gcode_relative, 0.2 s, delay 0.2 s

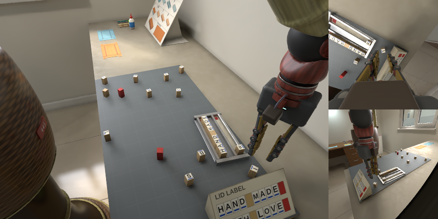R 735 -153 126, 0 0 -100, 58 -81 0, 28. Camera 443 -407 522, 14 75 -65, 98 -20 -2

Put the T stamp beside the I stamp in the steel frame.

G91 G1 X-0.1 Y0.1 Z-1.3 A0.0 B0.1 C1.3 S27.5
